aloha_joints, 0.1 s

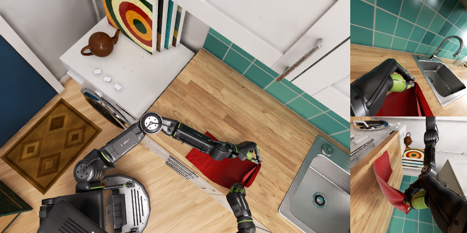R joints 87 8 -56 44 -62 67 62, 653 70 1086, 59 59 -55, -63 77 14, 0, tips 15 39 125, 23 50 125, 8 51 127, -10 43 56, -22 42 51. L joints 106 32 -107 68 56 -35 127, 764 175 1088, 60 -62 -51, -72 -69 -1, 0, tips 16 -38 126, 24 -49 125, 8 -50 127, -10 -43 56, -22 -42 51. Torso joints 351. Camera 279 129 2083, 14 28 -95, 98 -14 10
[1.858, 0.566, -1.866, 1.192, 0.976, -0.612, 2.208, 0.00, 0.016, -0.038, 0.126, 0.024, -0.049, 0.125, 0.008, -0.050, 0.127, -0.010, -0.043, 0.056, -0.022, -0.042, 0.051, 1.517, 0.134, -0.979, 0.761, -1.087, 1.162, 1.088, 0.00, 0.015, 0.039, 0.125, 0.023, 0.050, 0.125, 0.008, 0.051, 0.127, -0.010, 0.043, 0.056, -0.022, 0.042, 0.051, 0.351]

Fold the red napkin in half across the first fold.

[1.857, 0.567, -1.866, 1.196, 0.972, -0.613, 2.212, 0.00, 0.016, -0.057, 0.119, 0.021, -0.042, 0.123, 0.006, -0.041, 0.122, -0.010, -0.043, 0.056, -0.021, -0.041, 0.051, 1.515, 0.138, -0.979, 0.768, -1.087, 1.159, 1.092, 0.00, 0.016, 0.056, 0.119, 0.022, 0.044, 0.123, 0.006, 0.040, 0.121, -0.010, 0.043, 0.056, -0.021, 0.041, 0.051, 0.351]
